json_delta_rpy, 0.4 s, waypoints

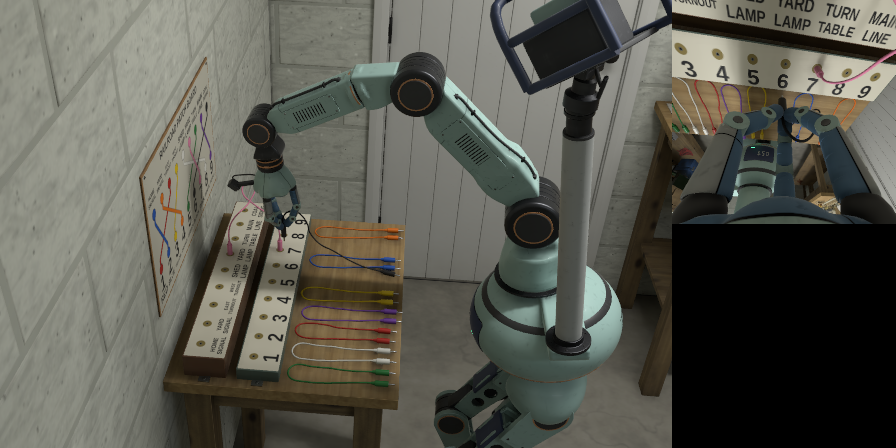R 522 -60 159, -14 -2 -99, -37 -93 7, 2, tips 0 -10 147, 4 6 146, -8 6 148. Base. Camera 269 1469 1239, 7 -82 -57, -100 -9 2

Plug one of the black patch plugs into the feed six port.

{"arm": {"position": {"x": 27.3, "y": -1.6, "z": -32.0}, "rotation": {"roll": -1.5, "pitch": -4.9, "yaw": -17.6}, "grip": 0.00, "thumb": {"thumb_x": 0.0, "thumb_y": 8.0, "thumb_z": -4.2}, "index": {"index_x": -2.5, "index_y": -3.5, "index_z": -1.9}, "middle": {"middle_x": 4.1, "middle_y": -5.8, "middle_z": -2.9}}}
